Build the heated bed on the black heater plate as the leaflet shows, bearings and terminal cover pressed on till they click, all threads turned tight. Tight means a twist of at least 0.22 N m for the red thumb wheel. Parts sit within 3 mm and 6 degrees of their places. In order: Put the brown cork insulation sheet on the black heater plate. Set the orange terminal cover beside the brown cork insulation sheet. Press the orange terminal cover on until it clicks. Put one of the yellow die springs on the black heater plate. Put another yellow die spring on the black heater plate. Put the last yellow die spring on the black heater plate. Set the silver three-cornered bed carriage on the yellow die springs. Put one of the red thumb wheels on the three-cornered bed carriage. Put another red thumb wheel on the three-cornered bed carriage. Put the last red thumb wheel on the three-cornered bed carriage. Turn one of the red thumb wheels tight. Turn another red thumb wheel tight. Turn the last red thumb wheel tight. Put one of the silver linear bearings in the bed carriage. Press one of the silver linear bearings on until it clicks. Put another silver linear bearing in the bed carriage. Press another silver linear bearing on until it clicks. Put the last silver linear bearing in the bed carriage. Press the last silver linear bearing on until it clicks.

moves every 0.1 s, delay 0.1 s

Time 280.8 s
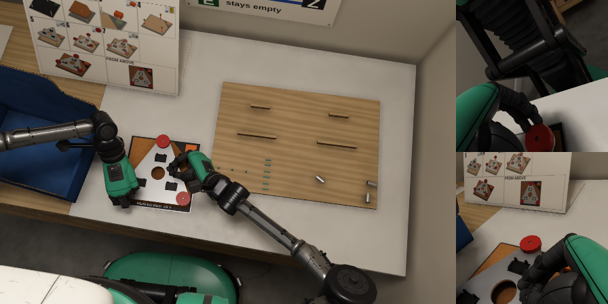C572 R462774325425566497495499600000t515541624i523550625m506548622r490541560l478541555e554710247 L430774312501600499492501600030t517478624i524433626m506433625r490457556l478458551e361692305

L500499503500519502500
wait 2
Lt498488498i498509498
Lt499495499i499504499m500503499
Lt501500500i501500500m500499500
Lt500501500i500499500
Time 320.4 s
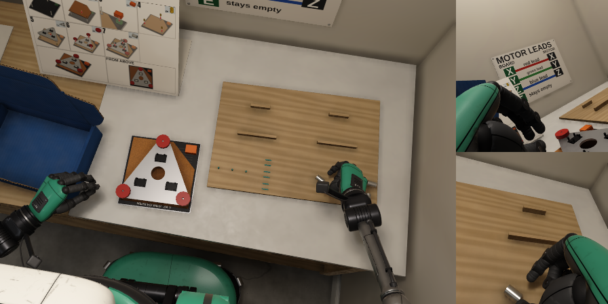C572 R563773319469594515546501589013t515527625i515566625m506544575r490540566l479539560e566680221 L416753309565565540464573442006t515464624i524443626m506443625r490460566l479461560e321711220

R494508503499514500500
R494508504500515499500
R495509503501513499500
R497510503
R499510501500503500500
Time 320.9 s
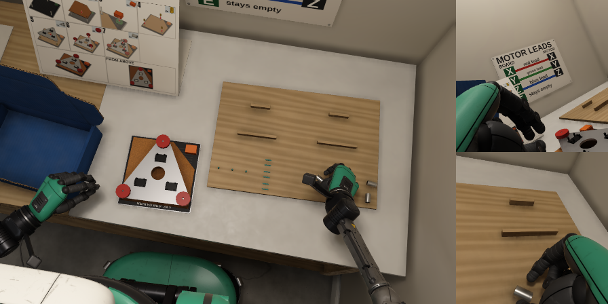C572 R561778321474594522565501576013t515527625i515566625m506544575r490540566l479539560e566682224 L416753309565565540464573442006t515464624i524443626m506443625r490460566l479461560e321711220

R500507500500501500500
R500503500
hold
hold
Rt500503500i500499500
Rt500506500i500496500
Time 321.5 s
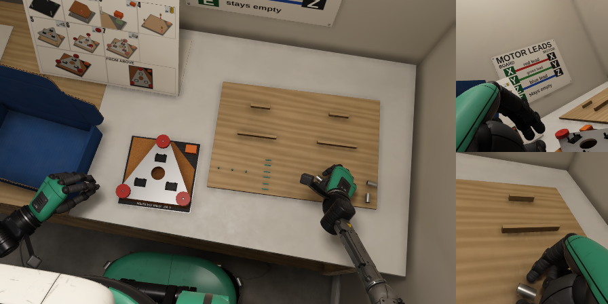C572 R561780321474594522566501575013t515527625i515566625m506544575r490540566l479539560e566683226 L416753309565565540464573442006t515464624i524443626m506443625r490460566l479461560e321711220

Rt500506500
Rt500505500i500496500
Rt500505500i500495500
Rt500505500
Rt500503500i500499500
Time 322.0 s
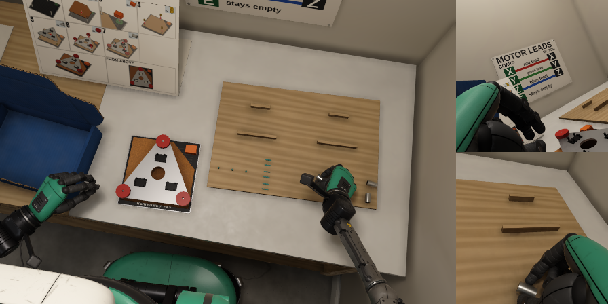C572 R561780321474594522566501575003t515534625i515561626m506544574r490540566l479539560e566683226 L416753309565565540464573442006t515464624i524443626m506443625r490460566l479461560e321711220

Rt500504498i501496498m500500499
Rt500508497i501491497m500500497r500500498l500500498
Rt501511496i502488496r500500497l500500497
Ri502490497m500500497l501500497
Rt501511496m500500497r500500497l501500497
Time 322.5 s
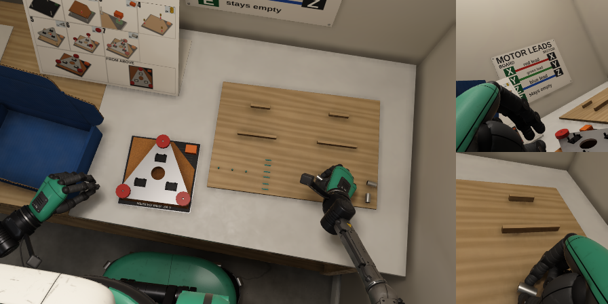C572 R561780321474594522566501575001t515536624i516559625m506544572r490540564l479539557e566683226 L416753309565565540464573442006t515464624i524443626m506443625r490460566l479461560e321711220

Ri501490497m500500497r500500497
Rm500500497l500500498
Rm500500497r500500497l500500498
R500499500
R498488500500499500500m500500497r500501497l500501498
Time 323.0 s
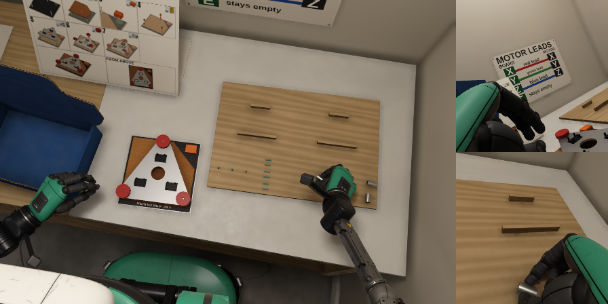C572 R561780321474594522566501575001t515536624i516560625m506544567r490540560l479539554e566683226 L416753309565565540464573442006t515464624i524443626m506443625r490460566l479461560e321711220

R493475500500498500500
R478469499499496499500m500500497
R461471499499494498500m500500497r499501499l500501499
R454480500499493497500
R455491499499493498500
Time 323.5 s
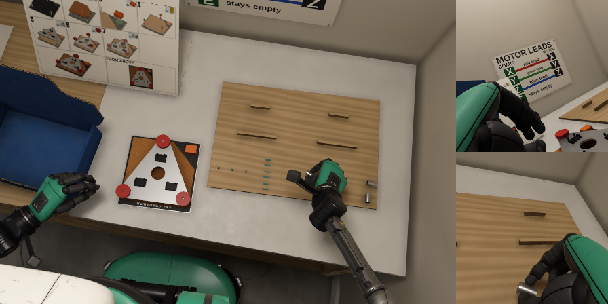C572 R549768321475595520561500580001t515536624i516560625m506544563r490541557l479541552e566679221 L416753309565565540464573442006t515464624i524443626m506443625r490460566l479461560e321711220

R452497500499493498500t502510497m500501500r500501499l500501499
R449499499498492498500
R447500499498492498500
R446500499499493498500
R445500499499493498500
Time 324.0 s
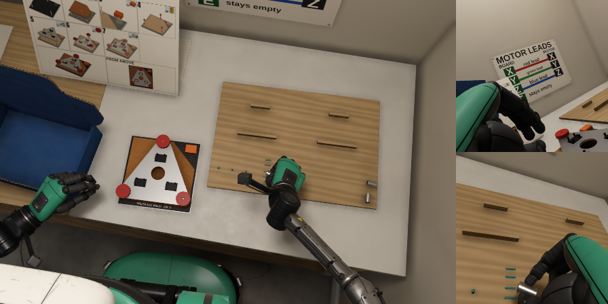C572 R523766320477596514549499587002t516536624i516560625m506545563r490542556l478542551e566683227 L416753309565565540464573442006t515464624i524443626m506443625r490460566l479461560e321711220

R446500499499492498500e495515528
R446500499499492498500e492515533
R446500499499493498500
R446500499499493498500
R446499499499493498500
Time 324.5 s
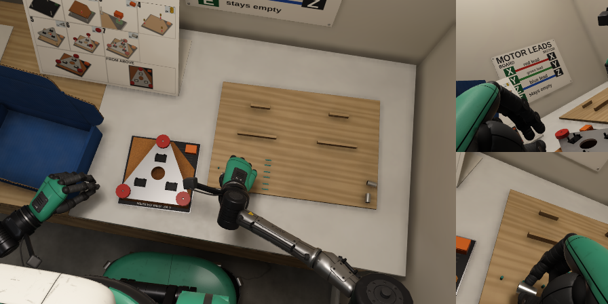C572 R494766319479597510537499593002t516536624i516560625m506545563r490542556l478542551e562691243 L416753309565565540464573442006t515464624i524443626m506443625r490460566l479461560e321711220

R445499499499492498500
R445500499499492498500e474518540
R446500499499493497500e470516540
R447499499499493497500e466516538
R450499498499493498500e466514533
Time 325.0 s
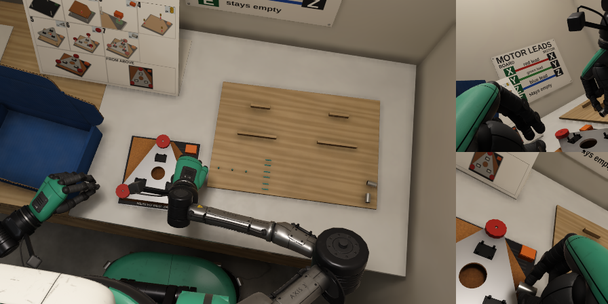C572 R466766318482598505524499597002t516536624i516560625m506545563r490542556l478542551e550702263 L416753309565565540464573442006t515464624i524443626m506443625r490460566l479461560e321711220

R453501498499493498500e466513529
R454505499499493498500e464513525
R456509499499494498500e463513521
R471507499e475508513
R488503499500499500500
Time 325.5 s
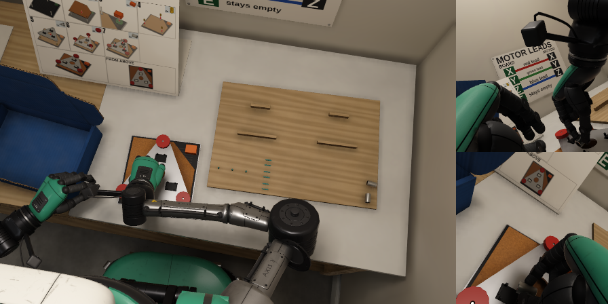C572 R441768318486599502513500599002t516536624i516560625m506545563r490542556l478542551e531709278 L416753309565565540464573442006t515464624i524443626m506443625r490460566l479461560e321711220

hold
hold
R501499500
hold
hold
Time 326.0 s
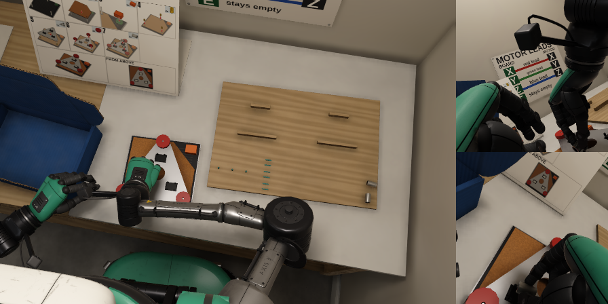C572 R440769317486599502513500599002t516536624i516560625m506545563r490542556l478542551e528710279 L416753309565565540464573442006t515464624i524443626m506443625r490460566l479461560e321711220

R500499501
hold
hold
hold
R500501499
R500503498t500510497i502489496r500501499
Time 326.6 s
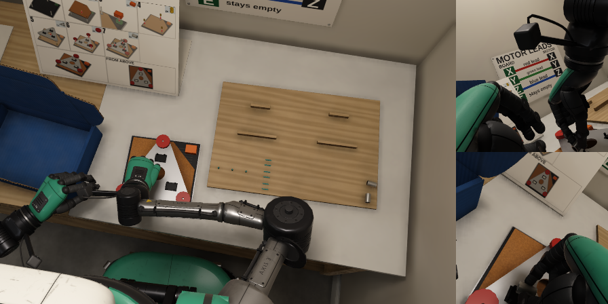C572 R440769318486599502513500599002t516536624i516560625m506545563r490542556l478542551e528710280 L416753309565565540464573442006t515464624i524443626m506443625r490460566l479461560e321711220

R499504498
R499504499
R500504499500499500500
R500504500
R500504500
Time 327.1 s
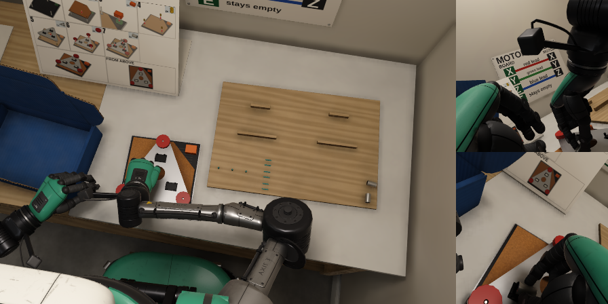C572 R440771317486599501512500599002t515536624i516559625m506545563r490543556l478542551e528711279 L416753309565565540464573442006t515464624i524443626m506443625r490460566l479461560e321711220

R500504500
R500503500
R499502500
R498501500
R497500500
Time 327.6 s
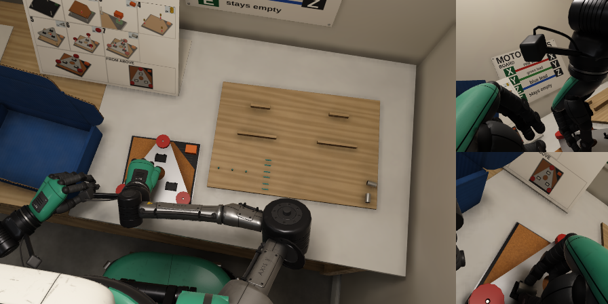C572 R440772317486599501512500599002t515536624i516559625m506545563r490543556l478542551e528711279 L416753309565565540464573442006t515464624i524443626m506443625r490460566l479461560e321711220

hold
Rt502511497
Rt502506498i501494498
Rt500501500i500499500
Rt500499500i500501500
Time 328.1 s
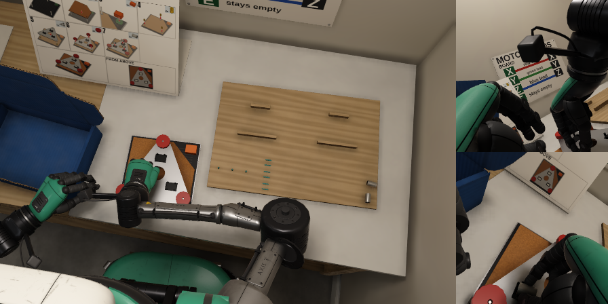C572 R439772317486599501512500599002t515535624i516559625m506545563r490543556l478542551e527712279 L416753309565565540464573442006t515464624i524443626m506443625r490460566l479461560e321711220

Rt500499500i500502500
Rt500498500i500502500
Rt500498500i500502500
Rt500497500m500500501r500500501l500500501
Rt500497500m500501503r500499502
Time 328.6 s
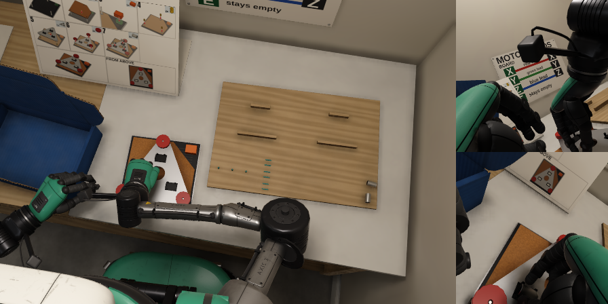C572 R439772317486599501512500599007t514532624i516562625m506545563r490543556l478542551e527712279 L416753309565565540464573442006t515464624i524443626m506443625r490460566l479461560e321711220

Ri499501500m500498506r500498506l501498505
Ri499501500m500496506r500499504l500499503
Rm500499506r500499506l501498505
Rt501499500m500500505r500499505l500499504
Rr500499505l501499504
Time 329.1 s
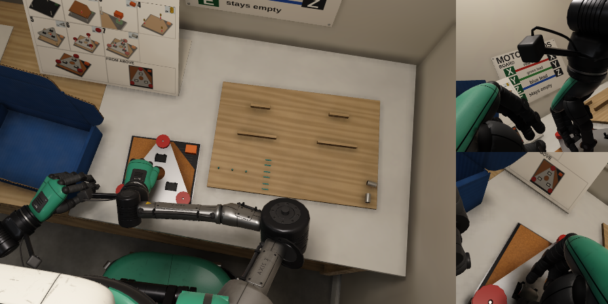C572 R439772317486599501512500599009t514530624i515564625m507543571r490541562l478540556e527712279 L416753309565565540464573442006t515464624i524443626m506443625r490460566l479461560e321711220

Rr500500502
Rm500500501r500500501
R500497500l500500501
R500492500
R500488500
R500488500501498500500
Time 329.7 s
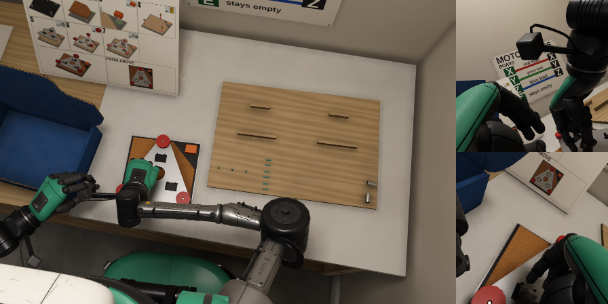C572 R439771317486599502512500599010t515529624i515564625m507543574r490540566l479539560e527711279 L416753309565565540464573442006t515464624i524443626m506443625r490460566l479461560e321711220

R500491500503495499500t500505500i501496500
R500495501505490497500
R500498501507485495500t500505500i501496500e506490502
R501499501508484494500t500505500i500496500
R500499501508484494500t500504500i500496500
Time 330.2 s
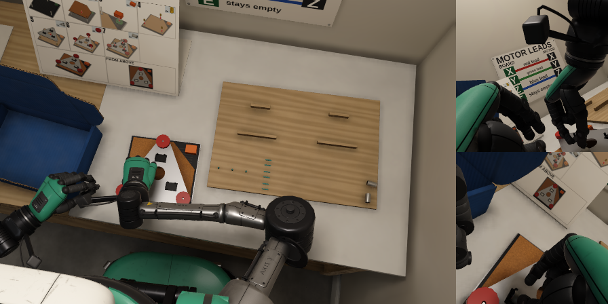C572 R439767318489599507498493600003t515534624i516560625m507543574r490540566l479539560e530708280 L416753309565565540464573442006t515464624i524443626m506443625r490460566l479461560e321711220

R500499501508484495500t500505500i500496500
R500500501506487496500t499505500i500495500
R500500500503494498500t499505500i500496500
Rt500504500i501495500
R500500500500500500500t501508498i501493498l500500499
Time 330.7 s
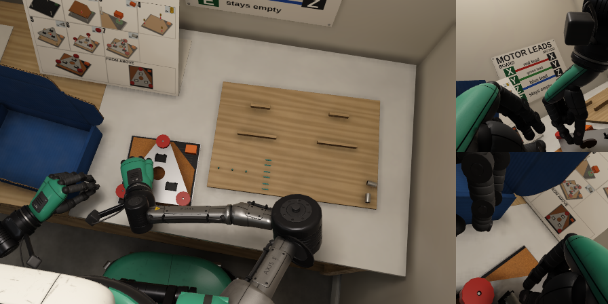C572 R440767318495599516474483595000t515540625i516554626m507543574r490540566l479539560e532705280 L416753309565565540464573442006t515464624i524443626m506443625r490460566l479461560e321711220

Rt502520492i503481492m500500498r500500497l500500498
R501501499t503526489i505475488m500500497l501500497
R501504498t502516493i501484493m500500497r500500497l501501497
R500507497t501505498i497495498m500500497r500500497
R500509498t502502499i500497499m500500497r500500497l501500498
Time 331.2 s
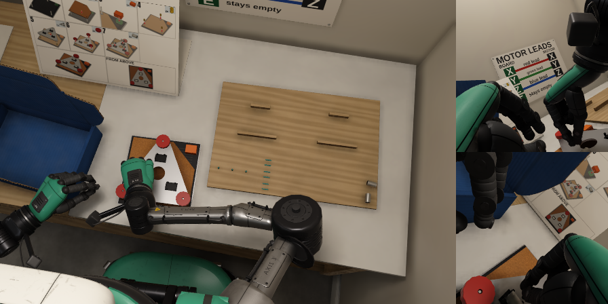C572 R440768318495599516474483595000t513544624i518552626m507543571r490540563l479539557e532705279 L416753309565565540464573442006t515464624i524443626m506443625r490460566l479461560e321711220

R500509499i501498499m500500497r500500497l500500498e498501501
R500509500t502503498r500501498
R501509500t502507497i501493497m500501499
R501509501t504519491i504480490
Rt506529484i507469482m500501499r499501499l500501499
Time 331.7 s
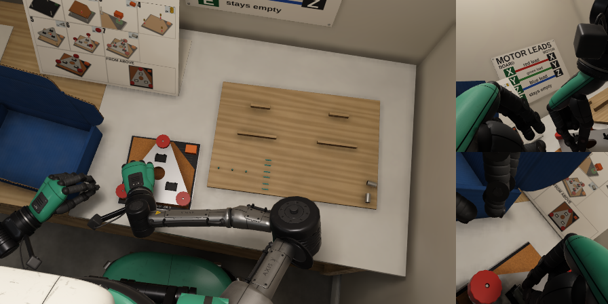C572 R440771317494598517474482595000t512544623i517553626m507543567r490541559l479540554e532706279 L416753308565565540464573442006t515464624i524443626m506443625r490460566l479461560e321711220

Rt507530483i508469481m500501498r499501498l500501498
Rt507526485i507473484m500500497r500501497
R502508503t507521489i506478488m500500497r500501498l500501498
R502511503t506517493i505482492m500500499
R502512503t505512496i503487495m500500501r500500501l500500501
Rt505507499i502492498m500499503r500500502l501499502
